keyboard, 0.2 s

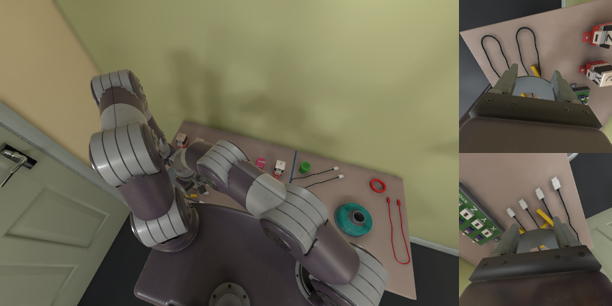R -148 799 304, 3 100 -2, -62 0 -79, 69. L -262 795 397, -2 100 3, 63 -1 78, 69. Base. Camera 895, 0 86 50, 100 0 0

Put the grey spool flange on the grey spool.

R> a1 x1 L> a1 x1 B 1 -5 0.0
